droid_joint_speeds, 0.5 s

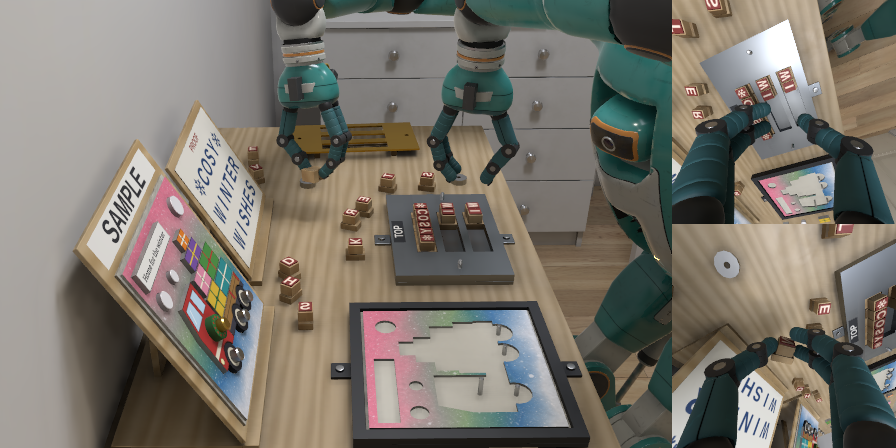R joints 109 46 -66 74 101 -88 -93, 587 -59 925, -5 24 -97, -82 54 17, 14, tips 0 -16 146, 12 14 146, -12 17 147. L joints 135 58 -91 119 -69 77 -130, 398 62 954, 0 -1 -100, -81 58 -1, 29, tips 0 24 145, 12 -22 147, -12 -22 147. Torso joints 397. Base. Camera 759 965 1408, -17 -86 -49, -98 20 -1

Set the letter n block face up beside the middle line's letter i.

[-0.19, 0.15, 0.13, 0.04, 0.27, 0.23, 0.79, 0.90, 0.000, 0.000, 0.000, 0.000, 0.002, -0.001, 0.000, 0.002, 0.000, 0.00, 0.00, 0.00, 0.00, 0.00, 0.00, 0.00, 0.77, 0.000, 0.000, 0.000, 0.000, 0.000, 0.000, 0.000, 0.000, 0.000, 0.001, 0.000, 0.000, 0.000]
